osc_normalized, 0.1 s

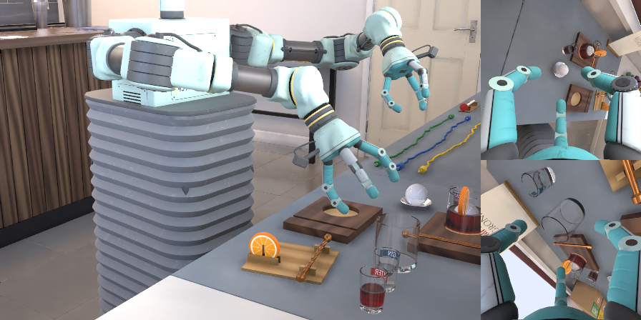R 686 -119 893, 63 10 -77, -51 80 -32, 112, tips 0 -64 146, 55 32 146, -55 32 146. L 558 325 990, 58 -27 -77, 70 -33 64, 70, tips 0 43 147, 37 -21 147, -37 -21 147. Base. Camera 1202 -1075 1249, -63 72 -27, 75 66 0

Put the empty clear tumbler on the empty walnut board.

[0.041, 0.006, -0.076, 0.000, 0.000, 0.000, -0.58, 0.000, 0.000, 0.000, 0.000, 0.000, 0.000, 0.000, 0.000, 0.000, 0.000, 0.000, 0.000, 0.000, 0.000, 0.000, 0.01, 0.000, 0.000, 0.000, 0.000, 0.000, 0.000, 0.000, 0.000, 0.000, 0.000, 0.000, 0.000]
